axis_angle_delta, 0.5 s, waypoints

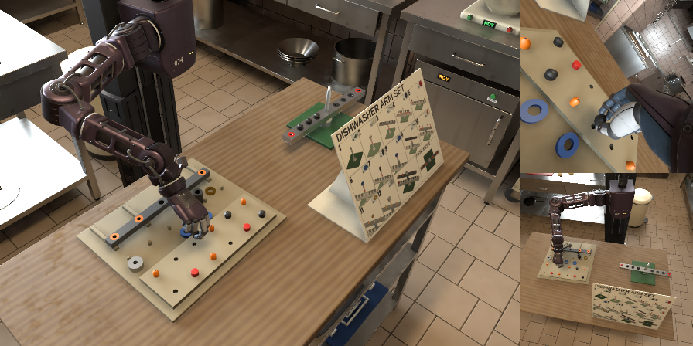R 494 -465 58, 3 -14 -99, 100 -5 3, 11, tips 13 28 104, 20 52 105, 5 50 105, -8 34 51, -17 33 46. Base. Camera 981 -1005 913, -37 64 -68, 86 51 1

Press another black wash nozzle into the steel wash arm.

position: 0.6 8.0 3.0; rotation: -0.53 0.65 -0.54 0.1; gripper: 0.0; thumb: 0.1 2.1 -0.9; index: -0.2 -1.0 -0.4; middle: 0.0 -1.1 -0.5; ring: -0.1 0.1 -0.4; little: 0.0 0.1 -0.3
base: 0.0 0.0 0.0
